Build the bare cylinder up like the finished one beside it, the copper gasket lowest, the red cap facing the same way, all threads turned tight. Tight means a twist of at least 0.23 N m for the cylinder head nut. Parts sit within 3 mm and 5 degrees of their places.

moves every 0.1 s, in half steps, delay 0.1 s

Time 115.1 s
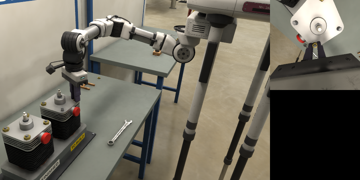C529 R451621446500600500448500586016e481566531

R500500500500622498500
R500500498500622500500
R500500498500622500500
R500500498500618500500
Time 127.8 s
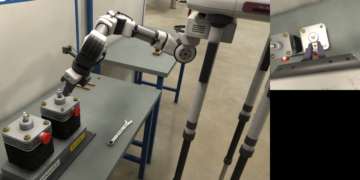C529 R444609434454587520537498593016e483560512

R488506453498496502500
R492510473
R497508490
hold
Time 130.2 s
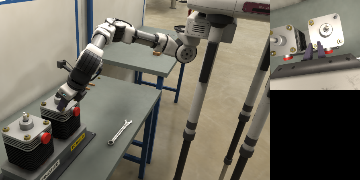C529 R442618427453586519535499593016e482565505

R500504500500500500500
hold
hold
hold
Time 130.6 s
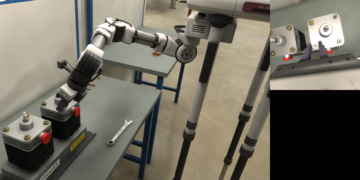C529 R442619427453586519536499593028e482565505

R500498500496500494500
R500498500492500479500
R500498502488500469500
R500500500487500465500
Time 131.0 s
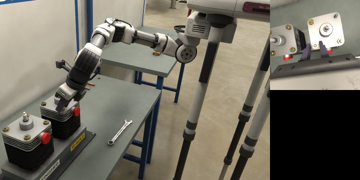C529 R442618427461591516535499594028e481567507

R502502498487500465500
R504504498487500465500
R502504500487502465500
R502504500487502465500
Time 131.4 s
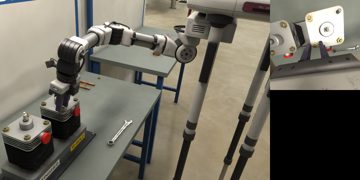C529 R443619427485599506535499594028e480572508

R502502498492476473500
R502502498497430486500
R502500498498396496500
R500500500500384500500
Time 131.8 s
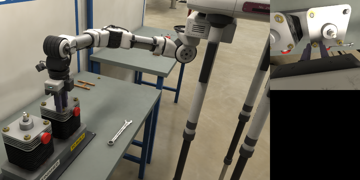C529 R443619426501600501505499600028e480575507

R500500502500382500500
R500500500500382500500
R500500500500384500500
R500500500500384500500e498512498
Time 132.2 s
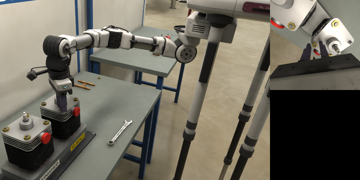C529 R443619427501600501437500577028e480575508

R500500500500382500500
R500500500500382500500
R500500500500382500500
R500500500500384500500
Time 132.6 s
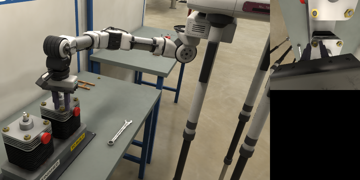C529 R443619427500600501400500494028e480576507

R500500500500384500500
R500500500500382498500
R500500500500382498500
R500500500500384500500
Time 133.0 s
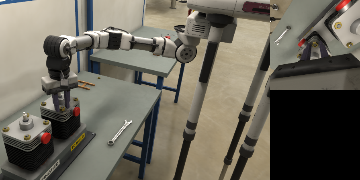C529 R443619427501600501438501422028e480576507

R500500500500384500500
R500500500500382500500
R500500500500382500500
R500500500500382500500
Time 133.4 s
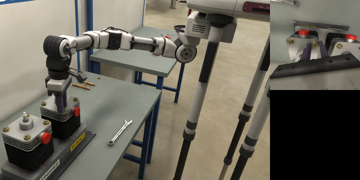C529 R443619427500600500516500401028e480577508

R500500500500408500500e498508496
R500500500500452500500
hold
R500500500
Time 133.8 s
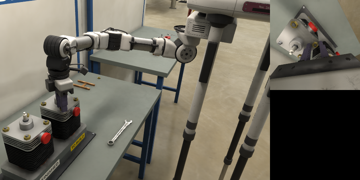C529 R443619427500600500564500423028e479578508

hold
R500500500500500500472
hold
hold
hold
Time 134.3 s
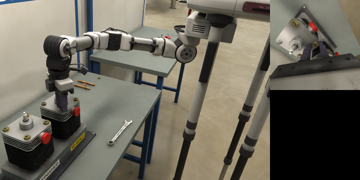C529 R443619427500600500564500423017e479578508

hold
hold
R500500500500528500500
R500500500500574500500
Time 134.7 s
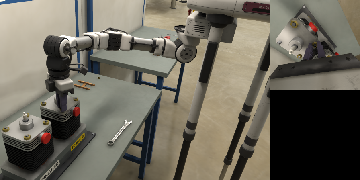C529 R443619427500600500559500419016e479578508

R500500500500608500500
R500500500500620500500
R500500500500622500500
R500500500500622500500
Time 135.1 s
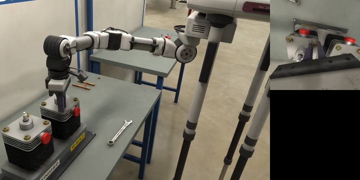C529 R443619426500600500481500402016e480577507

R500500500500622500500
R500500502500622500500
R500500502500622500500e500502502
R500500502500622500500
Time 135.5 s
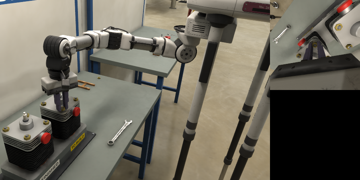C529 R443619426501600500413501451016e480576507

R500500500500622500500
R500500500500622500500
R500500502500622500500
R500500502502622500500
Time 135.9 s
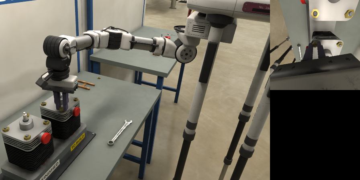C529 R443620426501600500406501535016e480576508

R500500502502622500500
R500500502500622500500e498502498
R500500502500622500500
R500500502502622500500
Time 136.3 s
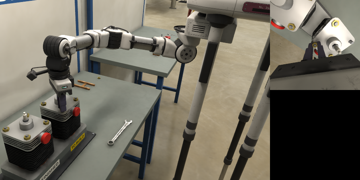C529 R443620426501600500466500594016e480576508

R500500502502622500500
R500500500502622500500
R500500502502622500500
R500500502502624500500
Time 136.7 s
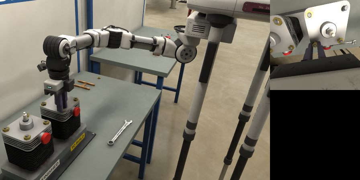C529 R443620426501600500550500586016e480574508

R500500502502624500500e500500498
R500500502502622500500
R500500502502596500500
R500500502502550500500
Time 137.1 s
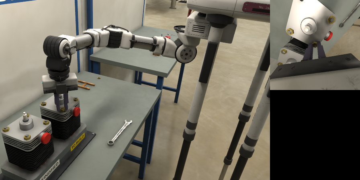C529 R443620426501600500597499522016e480574508

hold
hold
R500500500500500500510
hold
hold
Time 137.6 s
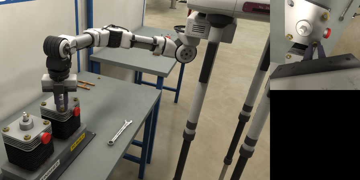C529 R443620426501600500599499516016e480574508

hold
R500500500500490500500
R500500500500450500500
R500500500500408500500
